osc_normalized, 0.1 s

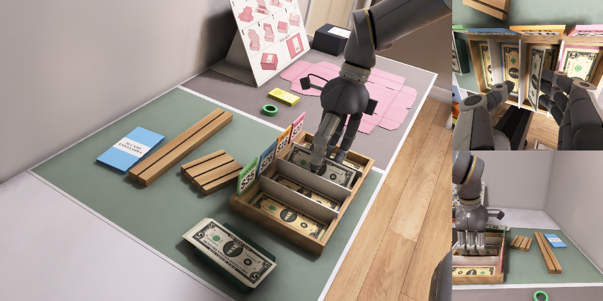R 431 -219 79, 2 32 -95, -8 -94 -32, 52, tips 0 -40 176, 30 35 178, 0 36 178, -30 35 178. Camera 330 522 602, 33 -73 -60, -87 -48 10

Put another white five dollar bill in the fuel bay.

[0.000, 0.000, 0.000, 0.000, 0.000, 0.000, 0.16, 0.000, 0.006, 0.002, 0.000, 0.000, 0.000, 0.000, 0.000, 0.000, 0.000, 0.000, 0.000]
